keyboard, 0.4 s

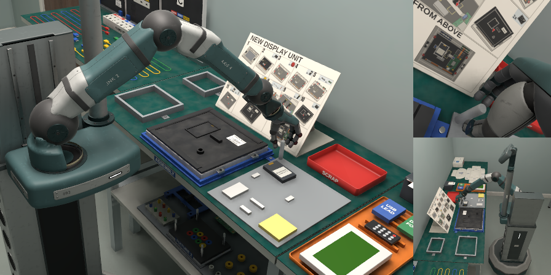R 277 835 1314, 0 100 0, 92 0 39, 32, tips 15 23 124, 21 70 126, 4 70 125. Base. Camera 900, 2 53 85, 100 -4 0

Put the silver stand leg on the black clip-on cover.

> x16 thumb 0 2 0 index 0 -6 0 middle 0 -5 0
